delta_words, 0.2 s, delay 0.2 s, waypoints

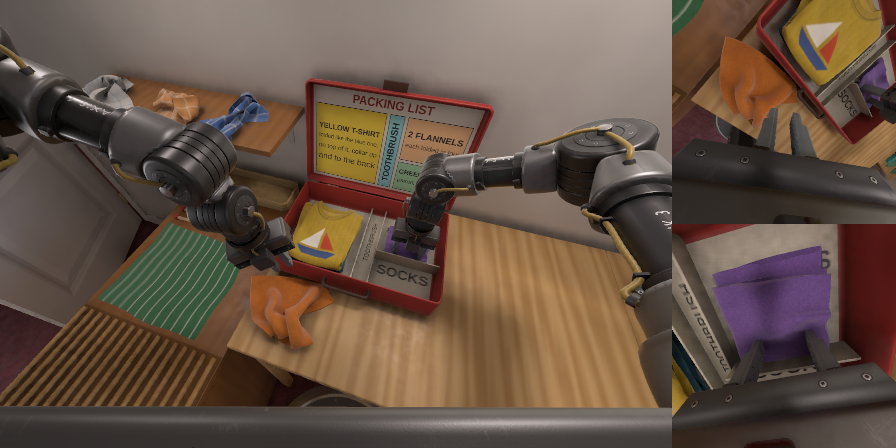R 206 650 408, 2 100 5, 96 0 -30, 58. L -114 491 280, 23 97 12, 93 -26 27, 19. Base. Head 0 52. Camera 688, 0 79 62, 100 0 0

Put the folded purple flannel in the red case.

R left 1 up 6 away 1 tipaway 0 close 3 L away 1 B500500500
